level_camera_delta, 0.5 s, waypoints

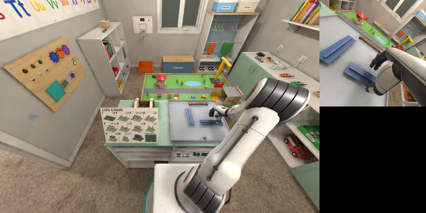R 471 773 545, 0 100 0, 1 0 100, 64, tips 21 24 177, 33 109 178, 9 110 178, -14 57 94, -30 55 84. Base. Head 0 48. Camera 842, 0 74 67, 100 0 0

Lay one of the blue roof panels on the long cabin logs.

R499540500500500500499t500499500m500499500r500500500l500500500 B500500500 E499500
